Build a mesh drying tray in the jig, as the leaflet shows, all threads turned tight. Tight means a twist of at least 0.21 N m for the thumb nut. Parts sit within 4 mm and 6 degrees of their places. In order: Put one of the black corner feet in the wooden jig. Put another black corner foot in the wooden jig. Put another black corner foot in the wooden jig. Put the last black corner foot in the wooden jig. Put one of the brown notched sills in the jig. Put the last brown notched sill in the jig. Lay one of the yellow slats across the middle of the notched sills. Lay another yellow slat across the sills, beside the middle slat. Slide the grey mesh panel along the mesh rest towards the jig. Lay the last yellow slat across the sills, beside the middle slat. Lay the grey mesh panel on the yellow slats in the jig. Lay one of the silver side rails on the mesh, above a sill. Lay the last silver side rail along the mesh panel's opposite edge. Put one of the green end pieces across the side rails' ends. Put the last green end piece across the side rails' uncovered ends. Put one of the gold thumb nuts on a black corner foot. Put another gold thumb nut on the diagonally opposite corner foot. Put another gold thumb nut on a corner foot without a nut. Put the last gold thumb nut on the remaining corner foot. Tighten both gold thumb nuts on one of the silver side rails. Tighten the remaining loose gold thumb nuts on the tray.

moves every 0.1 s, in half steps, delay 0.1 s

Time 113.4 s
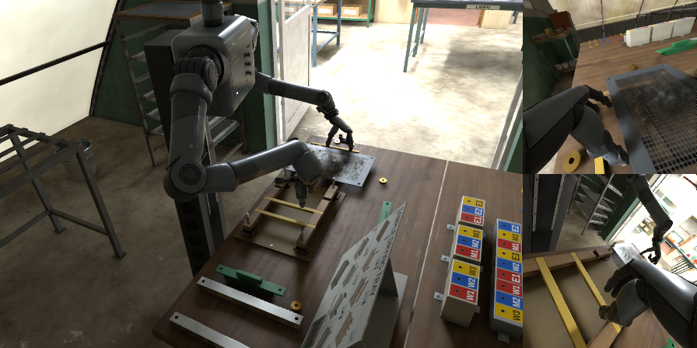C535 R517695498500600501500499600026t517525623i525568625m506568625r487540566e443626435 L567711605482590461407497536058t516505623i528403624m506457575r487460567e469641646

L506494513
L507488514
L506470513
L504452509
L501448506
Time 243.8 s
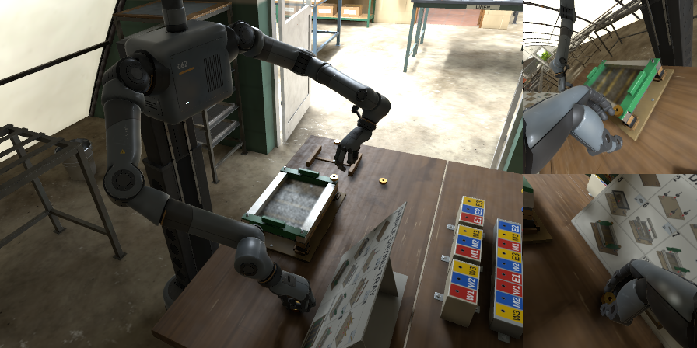C535 R506715410500600500600500493018t516529623i525564624m506564624r487540563e406628435 L562683532500600500577500564040t517482624i526425625m506425625r487460567e527617609

R487470524500488500500 L531508514500464500500
R479464544500478500500t505528489i499484495m500485494r500500497 L532510511500462500500e495494516
R470462562500470500500 L530510512500462500500
R465460573501466502500t505527490i499485495m500486495r500501498 L531510514499464498500
R462462577501464502500t504526491m500487495 L531510514499464498500
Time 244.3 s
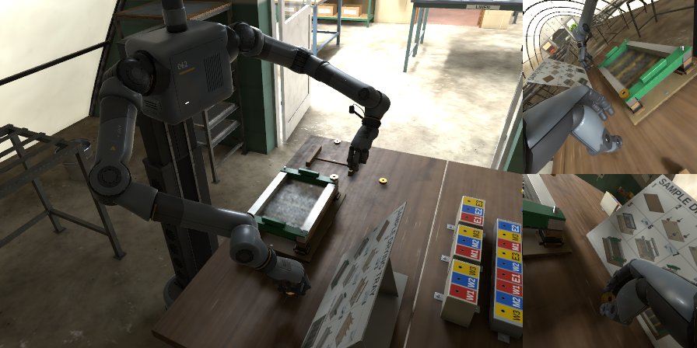C535 R502707419501600499600499509018t517529623i525564625m506564624r487540559e398623431 L571686535500600499550500587040t517482624i526425625m506425625r487460567e524616614

R461462579501462502500t503525491i499486495r500501499 L530510512500462500500
R462464581503462501500t503523492m500488495r500501499 L532512511500462500500
R462466581502462499500i499487496r500501499 L532512511500462500500
R462466581500462500500t503522492m500489495r500501499 L531512514500462500500
R460468582501464502500 L531512514499464498500
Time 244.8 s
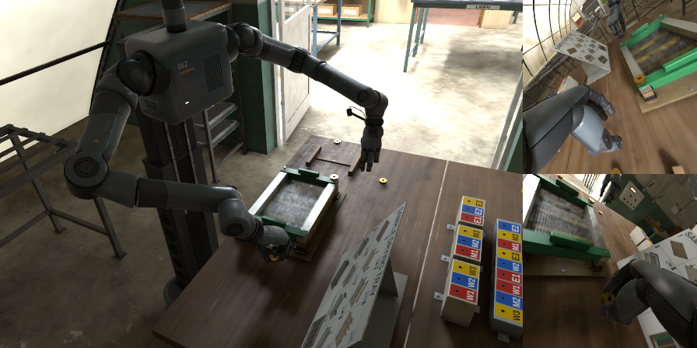C535 R492697441501600500591499542018t517529623i525564625m506564625r487542557e389614427 L579689538500600499516501599040t517482624i526425625m506425625r487460567e522617617

R461470584501464502500t503522493 L531512514499464498500
R461470584501462502500 L530512512499462498500
R460472582501462502500t503524491i499486495m500488495 L532514511500462500500
R462474581503464501500 L530516512500462500500
R461478584503464501500 L529514510500462500500
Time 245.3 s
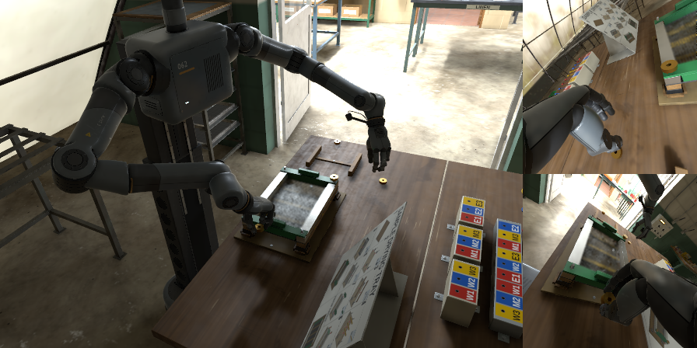C535 R481689463500600499571500570019t517528623i525563625m506564624r486543556e385608426 L588692542500600499481501598040t517482624i526425625m506425625r487460567e520618619

R462482581500464500500t503526491m500488495 L529514510502464499500
R467498570500468500500t504527490i499486495m500487495 L530516512501464497500
R475512554501474502500e516512501 L530516512499462498500
R485520529501486502500e514510502 L524518508500466500500
R495522509 L519518506500472500500
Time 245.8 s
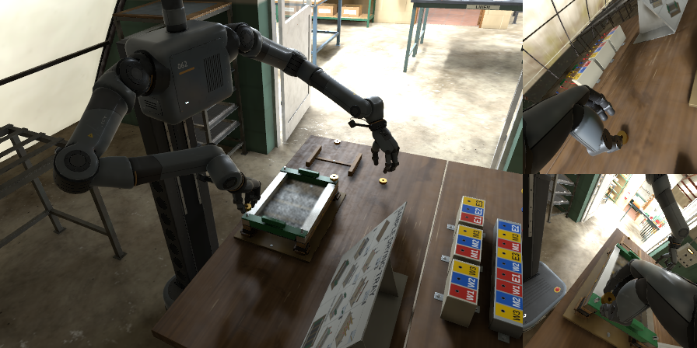C535 R472686483500600500546500589018t517529623i525563625m506564624r486543556e386609426 L597697545500600499448501585040t517482624i526425625m506425625r487460567e518620619

R500516500t504526491m500488495 L511518504500482500500
L503516501
L500510500501498497500
hold
Rt503525492i499487496 L498500501500500500500
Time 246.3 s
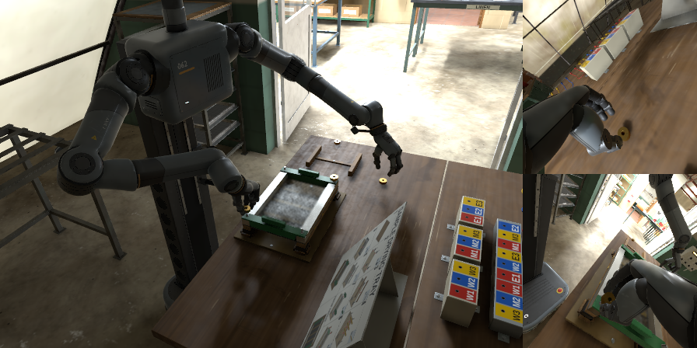C535 R471690484500600500545500589018t517528623i525563625m506564624r486543556e387611426 L599701546501600499436501577040t517482624i526425625m506425625r487460567e517624616

hold
hold
Rt503524492m500489495
Rt503523492i499487496
Rt503522493i499488496
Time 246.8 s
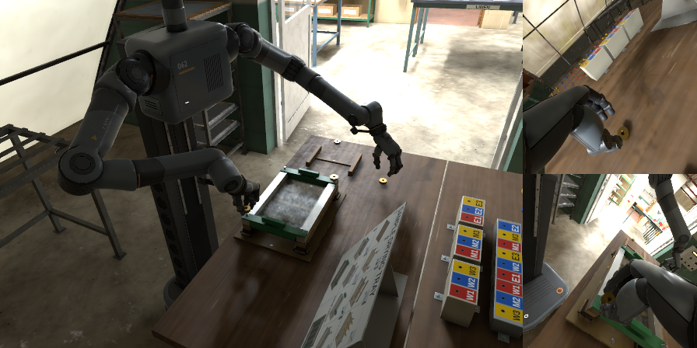C535 R471690484500600500545500589019t517529623i525564625m506564624r486543556e387611426 L599701546501600499436501577040t517482624i526425625m506425625r487460567e517624616

Rm500490496
R500502500
R500506500502498499500
R501508502
R500508500
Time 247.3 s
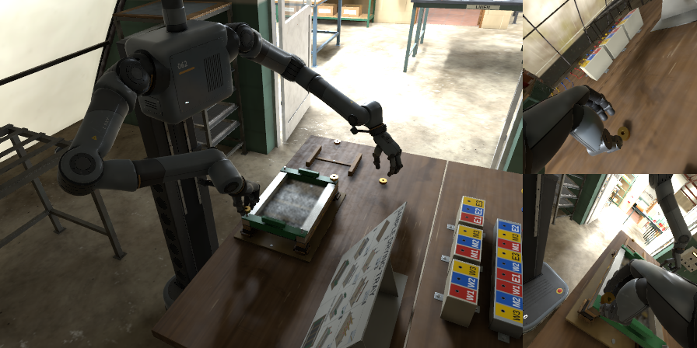C535 R471690484500600501544499590019t517528623i525563625m506564624r486543556e387611426 L599701546501600499436501577040t517482624i526425625m506425625r487460567e517624616

R500508500
R500506500
R498506501
R498506501
R500506500
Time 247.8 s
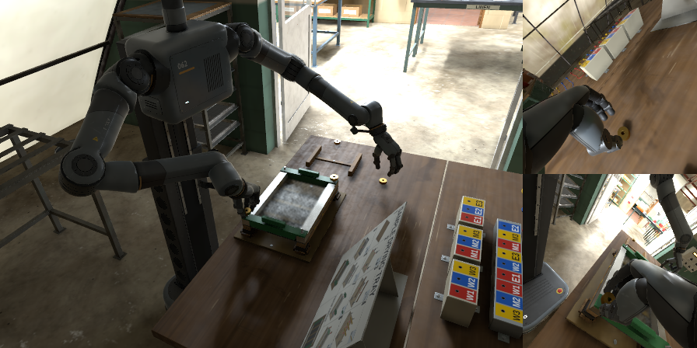C535 R471692484500600501544499590019t517528623i525563625m506564624r486543556e387612427 L599701546501600499436501577040t517482624i526425625m506425625r487460567e517624616

R500504500
hold
hold
hold
R501500497498512501500
R501500497498528501500
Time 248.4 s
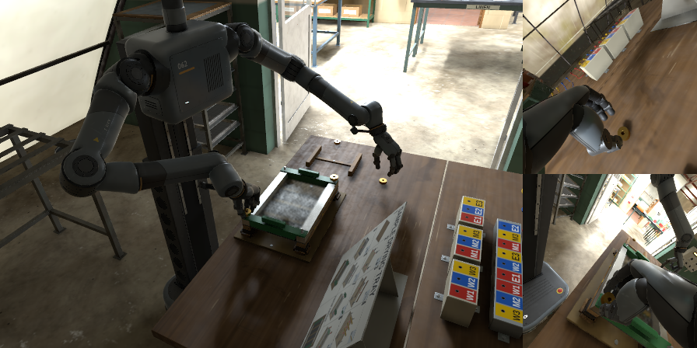C535 R471693484500600501544499590019t517528623i525563625m506564624r486543556e387613427 L599701546501600499436501577040t517482624i526425625m506425625r487460567e517624616

R501500497498558501500
R499498498499584498500e414550556
R497498499499598498500
R497500499499606498500
R499500498499608498500
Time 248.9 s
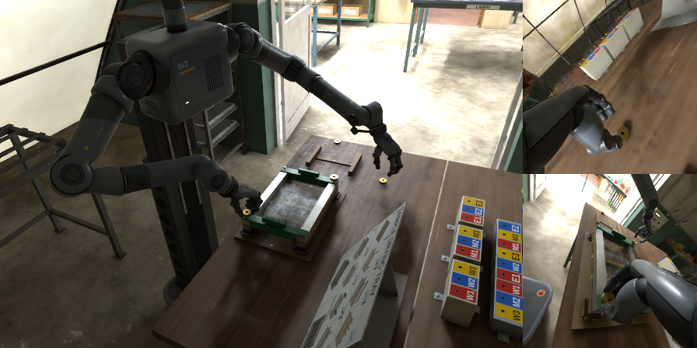C535 R472693484499600501587500550019t517528623i525564625m506564625r486543556e371623439 L599701546501600499436501577040t517482624i526425625m506425625r487460567e517624617

R496500497497608499500
R496500497498608501500
R496500497498608501500
R496502497496606502500e530546657
R495502498496602502500
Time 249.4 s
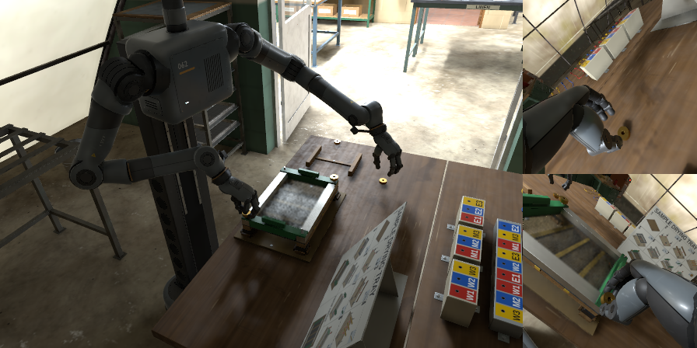C535 R472693484500600501588500453019t517529623i525564625m506564625r486543556e361645483 L599701546501600499436501577040t517482624i526425625m506425625r487460567e517624617

R495500498498568501500
hold
hold
hold
Rt501513497i499493498m500494498 L497508499
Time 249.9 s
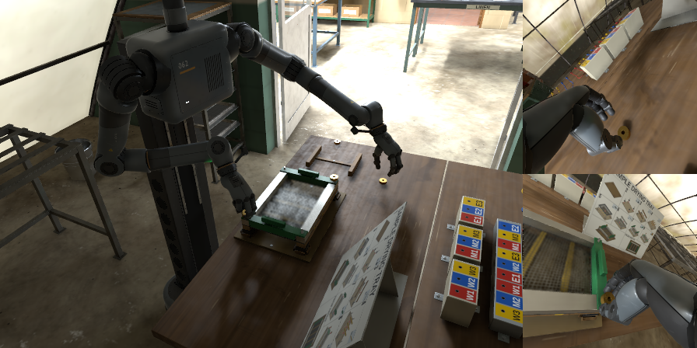C535 R472693484501600500555500417019t518529623i525564625m506564625r486543556e367649501 L599701546501600499436501577040t517482624i526425625m506425625r487460567e517624616

R497500499t500501500i500499500m500499500 L498522501
R497498499t500499500i500501500m500501500 L496540502
R497498499501500502500t500499500i500501500m500502500 L496550502502500499500
R497498499t500499500i500502500m500502500 L497544499
R499494498t500498500i500502500m500503500 L499530498
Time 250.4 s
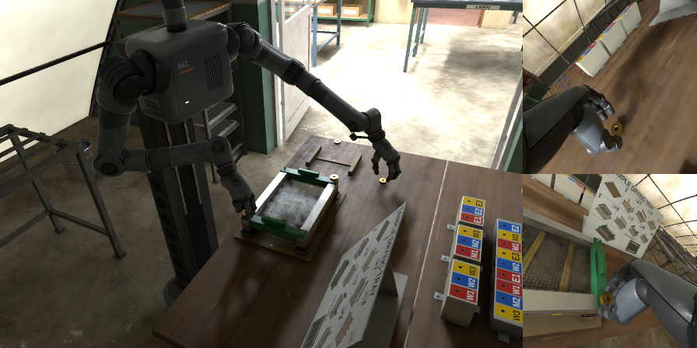C535 R472693484500600500555500417023t518526624i525566625m506565625r486543556e368649502 L599709546500600499436501577040t517482624i526425625m506425625r487460567e516627613

R500490500500500500500t499493499i501507499m500507499r500499503 L500514500
R500484500t499490499i501509499m500508500r500499505
R500468496t499494500i501507500r500500506
R503456483i500502500r500499506
R508468449t500501500r500499505e514510480
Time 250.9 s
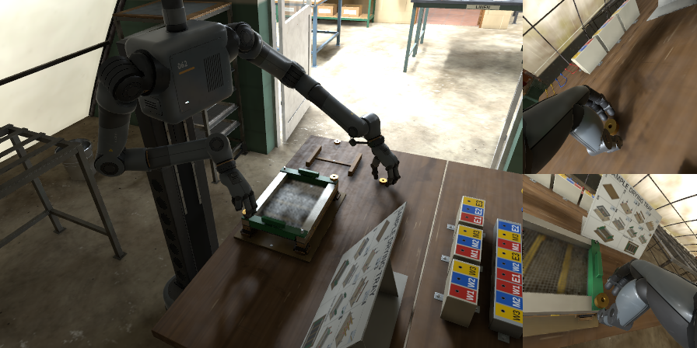C535 R471690483500600500555500417039t517519623i526575624m506573625r487542560e368649502 L599713546501600500436501577040t517482624i526425625m506425625r487460567e516629611

R511490419e515510463
R512510407r500499502e514508460
R510526412
R509534429r500500501
R508534447
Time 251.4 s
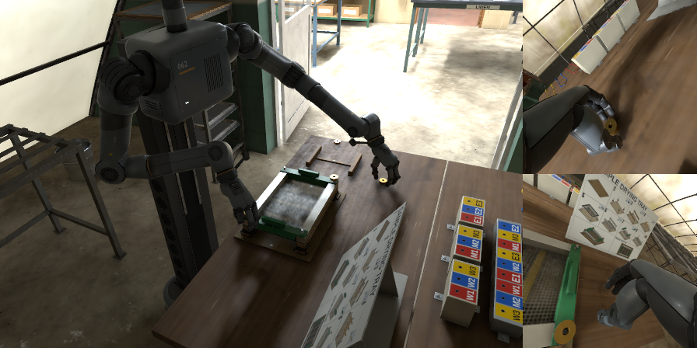C535 R474687463500600501555501417040t517519623i526575625m506575625r487540566e372652494 L599713546501600500436501577040t517482624i526425625m506425625r487460567e516629611

R504530471
R499522489
R499512498
hold
hold
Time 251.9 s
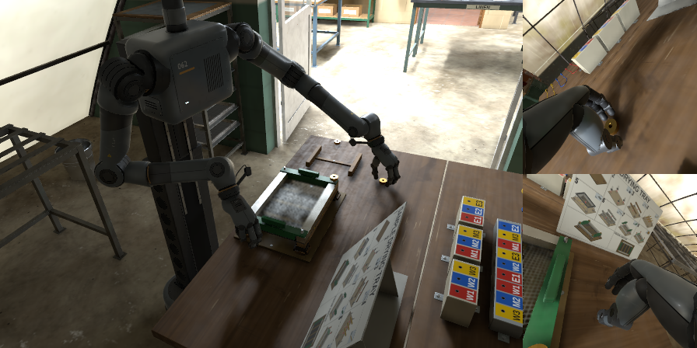C535 R475694456500600500555500417040t517519623i526575625m506575625r487540567e373652491 L599713546501600500436501577040t517482624i526425625m506425625r487460567e516629611

R495500494 L501502502t500497500i500503500m500503500
R486500485 L502504504498498501500t500491500i499509500m500508500
R474498470 L501504502t500488500i499512500m500512500
R465498455 Lt500489500i499508500m500511500
R452500439e460480477 Lt500496500i500501500m500505500
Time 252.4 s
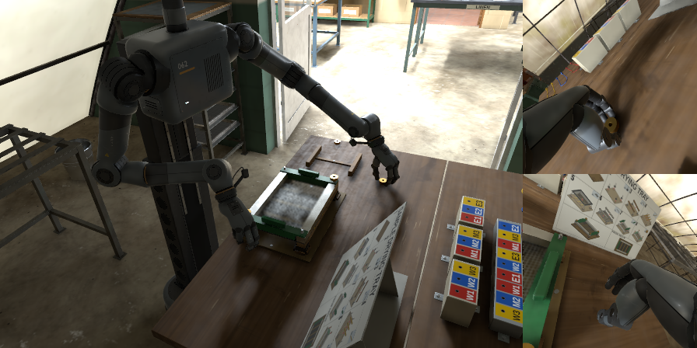C535 R473694452500600500555500417040t517519623i526575625m506575625r487540567e370651490 L599714547500600499435501576025t517474624i525433625m506432625r487460567e516629611

R445500429e454474474 Lt501496499i500504499m500502499
R441500426e455472476 Lt502483495i499510497m500507496r500500498
R443498425e458472478 Lt503473490i499516495m500513494r500500497
R450498435e466476481 Lt503472489i499516495m500513494
R459498449e472480485 L500498500t503471488i499517494m500515493r500500497
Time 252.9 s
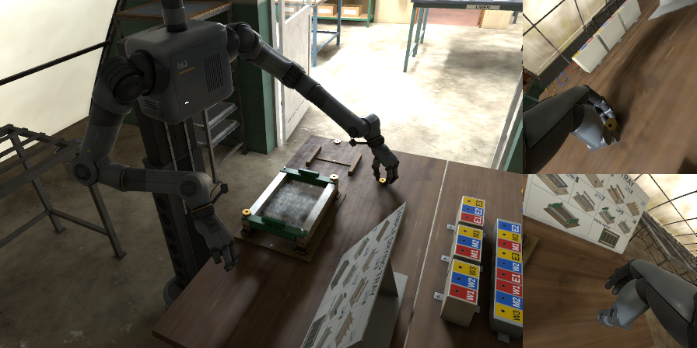C535 R458694434500600501555500417040t517519623i526575625m506575625r487540567e359644484 L599714547500600499435501576019t517471623i525436625m506436624r487459565e516629611

R472500465e481486489 L498490496t504472489i499518494m500515494r500500497
R482500478e488490495 L492480493
R493500490497500499500e495496498 L478476477499496498500t504473490i499517495r500500497
L457474459500494500500
R498500501 L440472441500492500500t504475491i499515495m500513495r500499497
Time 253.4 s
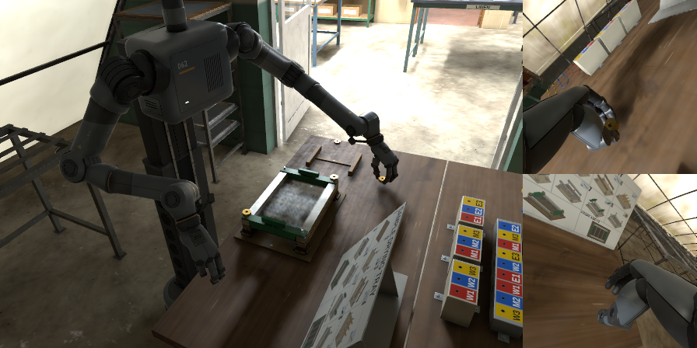C535 R451694425500600500555500417040t517519623i526575625m506575625r487540567e355641481 L597710544501600499434502575018t516471623i525436625m506436625r487459561e515629613

L435470432500492500500t504478492i499514495m500512495
L430472425500490500500t503479494i499513496m500511496r500499498
L430474425500490500500t503480494i499512496m500510496r500499498
L428476426500490500500t503481494i499511496m500509496
L428476426500490500500r500499499
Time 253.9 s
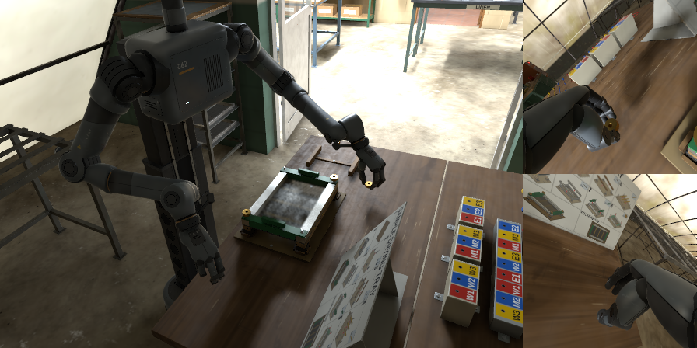C535 R451694425500600499555499417040t517519623i526575625m506575625r487540567e354641481 L579703526501600499428501569019t516472624i525437625m506437625r487458557e506638612

L428474426500492500500i499510497
L428476426500492500500t503478493i499512496m500510496
L428478426500490500500t503476492i499513496m500511496e481526456
L428478426500490500500t503475492
L427476424500492500500
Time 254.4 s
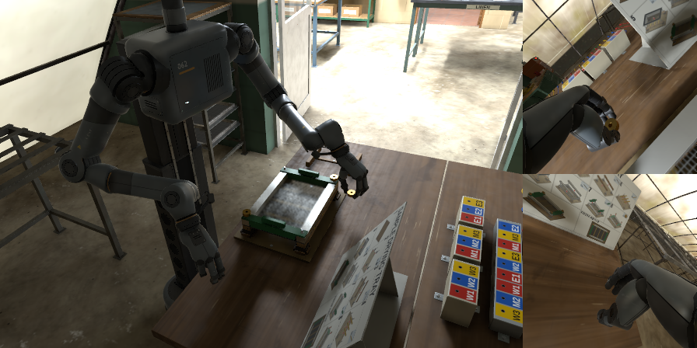C535 R451694425500600499555499417040t517519623i526575625m506575625r487540567e354641481 L559696506501600499422501562019t517472623i525436625m506437625r486457556e498647602

L427478424501492502500t503476492m500511495
L427480424500490500500
L426482427500490500500t503478493
L428480426500492500500
L427480424500492500500e487504433
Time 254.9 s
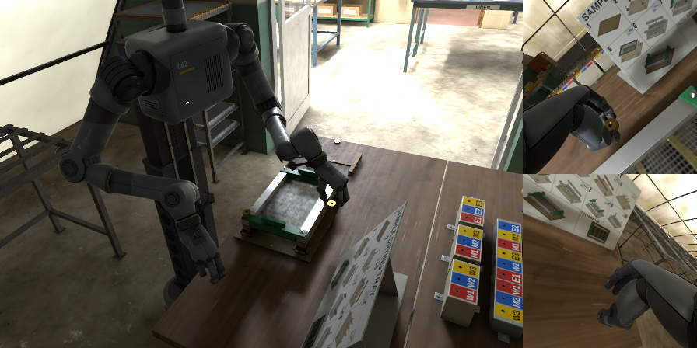C535 R451694425500600499555499417040t517519623i526575625m506575625r487540567e355641481 L539691485501600499416501555018t516472623i525436625m506437625r486457556e492652585

L428482426500490500500e514494437
L429484428500490500500e534484439
L438490437500492500500t503479493i499512496m500510496e536480442
L449496447500494500500e531478449
L469506468e522484467
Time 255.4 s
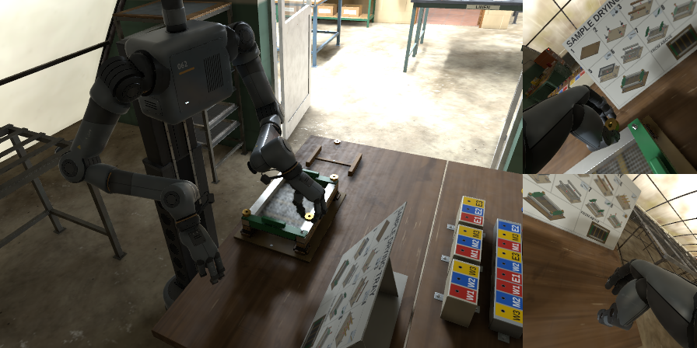C535 R451694425501600499555499417040t517519623i526575625m506575625r487540567e354641481 L520686465501600499412501547019t516472623i525436625m506437625r486457556e495650568

L485512487499498503500e512492488
L496510497e505496497
L500504500
hold
hold
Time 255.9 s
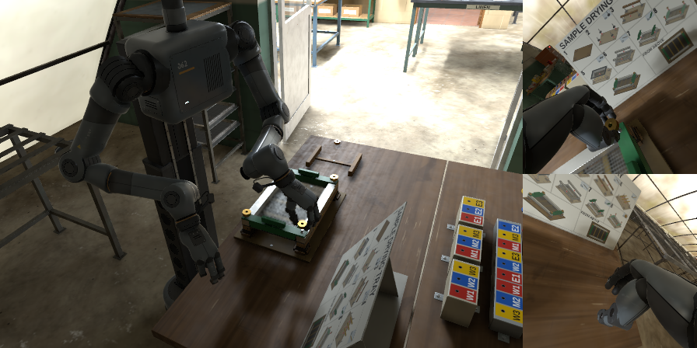C535 R451694425500600499555499417040t517519623i526575625m506575625r487540567e354640481 L515688461500600499411501545019t516472623i525436625m506437625r486457556e498648563

L500498500
hold
hold
Lt504478493
L500504500
L500510500e512496501
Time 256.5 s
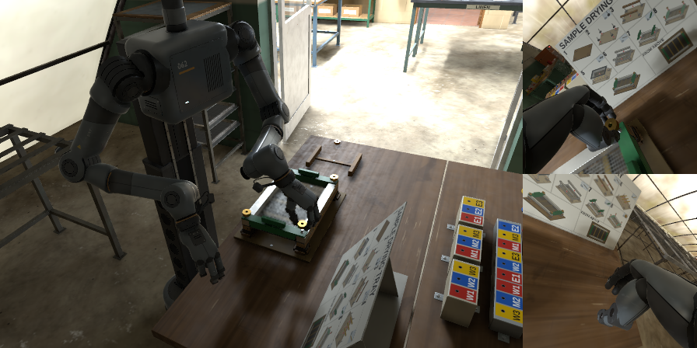C535 R451694425501600499555499417040t517519623i526575625m506575625r487540567e354640481 L515688461500600499411501545019t517472623i525436625m506437625r486457556e498648563

L498510501500502500500e518492500
L500508500e518492500
L500508500e511494499
L500506500
L500506500
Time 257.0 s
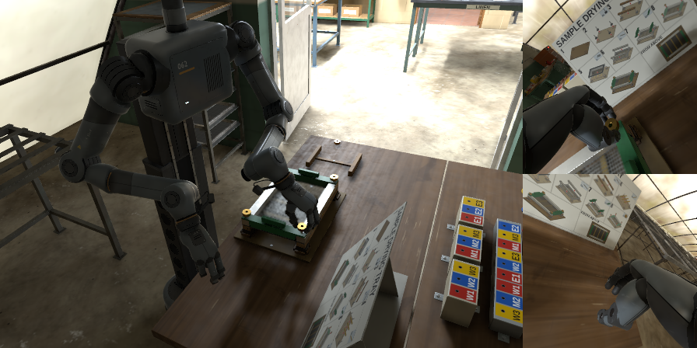C535 R451694425500600499555499417040t517519623i526575625m506575625r487540567e354641481 L515691461500600499411501546019t517472623i525436625m506437625r486457556e502646564

L500506500
L500504500
L500504500
hold
hold
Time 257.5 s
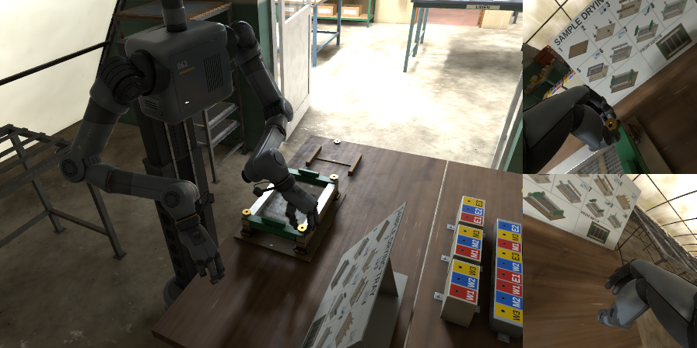C535 R451694425500600499555499417040t517519623i526575625m506575625r487540567e354640481 L515692461500600499411501546019t517472623i525436625m506437625r486457556e501646564

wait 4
L501496502
Lt502478493
hold
hold
L498498501500510500500
L496500502502528499500
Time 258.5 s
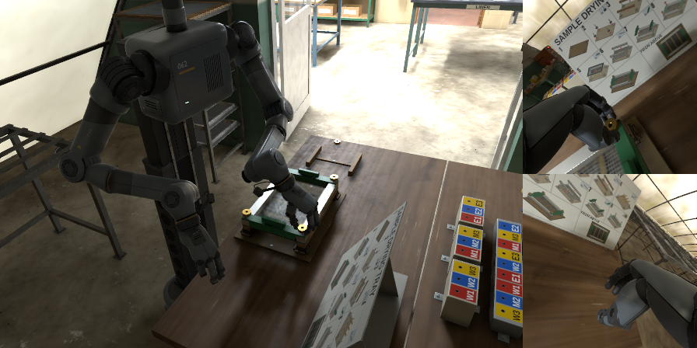C535 R451694425501600500555499417040t517519623i526575625m506575625r487540567e354640481 L515692461500600499412501547019t516472623i525436625m506437625r486457556e501646564

L499502503502560499500
L499502503500590500500e569466551
L499500503501602502500
L500500504501604502500
L501500502501602502500e586418507
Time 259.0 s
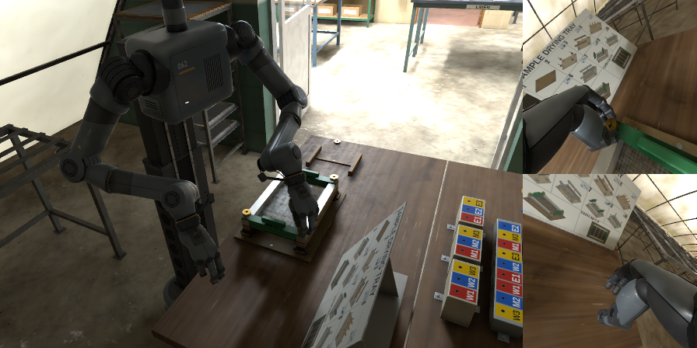C535 R451694425501600499555499417040t517519623i526575625m506575625r487540567e354641481 L515692461501600500464500593019t516472623i525436625m506437625r486457556e515640573

L499502503501598502500
L502502504501592502500
L502500504501586502500
L504500503501582502500
L503500501503582501500
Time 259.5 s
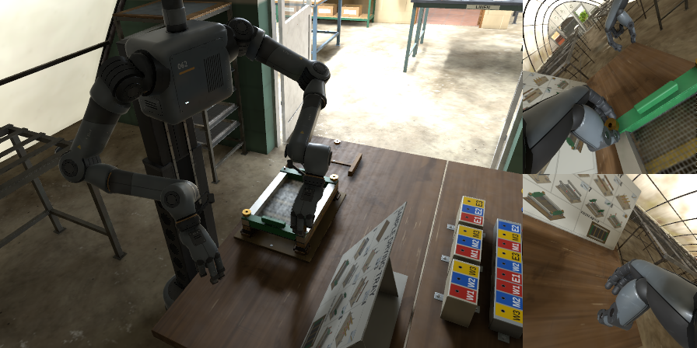C535 R451694425500600499555499417040t517519623i526575625m506575625r487540567e354641481 L515693461502600499548500588019t516472623i525436625m506437625r486457556e533617567

L501498502503584501500
L498498501501562502500
hold
L498498501501506502500
hold
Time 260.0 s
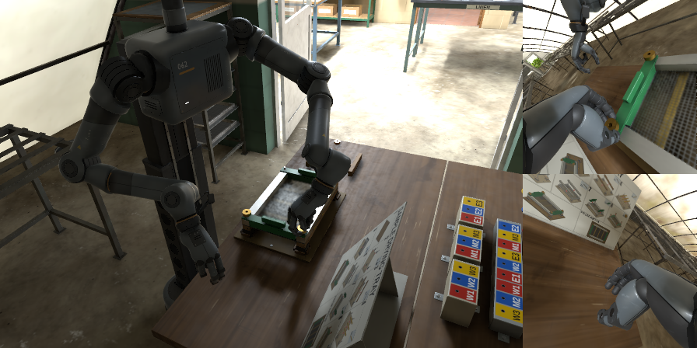C535 R451694425500600500555499417040t517519623i526575625m506575625r487540567e354641481 L515693461501600499584500553019t517472623i525436625m506437625r486457556e532613555

hold
L500498500t502480494i499511497m500509496
Lt501491498i500505499m500504499
L500496500t500501500i500499500m500499500
hold
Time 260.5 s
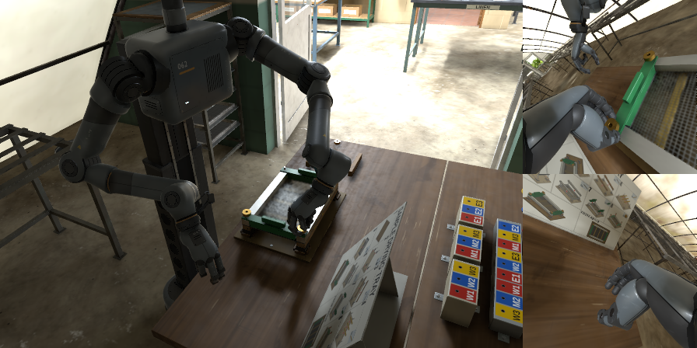C535 R451694425500600500555499417040t517519623i526575625m506575625r487540567e354641481 L515693461500600499585500553020t516473624i525436625m506436625r486457556e532613554

L499494503t500501500i500498500m500498500
L499492503t500501500i500498500m500498500
L500490500t500503500i500496500m500496500
L500484500t500502500i500498500r500501502
L500464500t500506500i501493500m500493500r500501505
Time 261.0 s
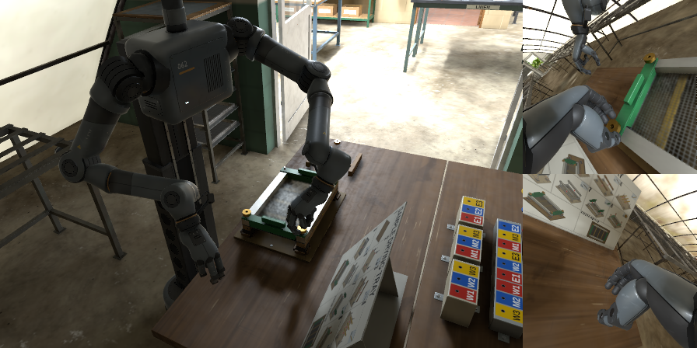C535 R451694425501600499555499417040t517519623i526575625m506575625r487540567e354641481 L515691461500600499585500553026t516475624i525433625m506433625r486457556e532613555

L500442500t500506500i501493500m500493500r500503506
L500430500r500502506
L500432500r500501505
L500450500r500500504
L500470500
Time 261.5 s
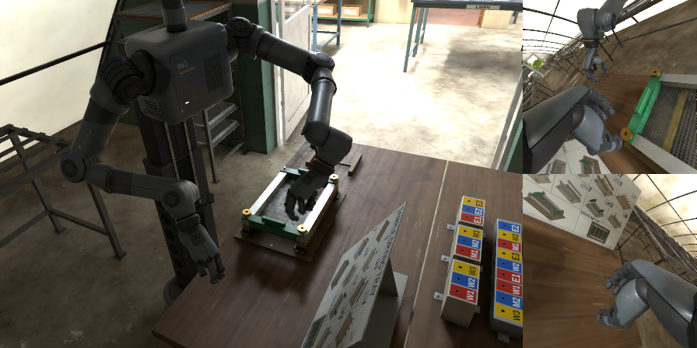C535 R451694425501600499555499417040t517519623i526575625m506575625r487540567e354641481 L515675461501600499585500553040t516482624i526425625m506425625r487460565e536606558

L499486498
hold
hold
hold
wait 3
L500502500 B496500505
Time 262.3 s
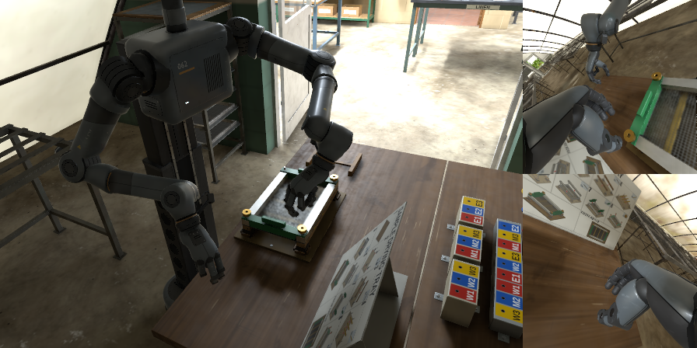C535 R451694425501600499555499417040t517519623i526575625m506575625r487540567e354641481 L515672461500600499585500553041t516482624i526425625m506424625r487460566e537605558

B485500519
R499498503 L498498505 B471499538
B460498553
R495492512 L493492512 B457498555
B462498546
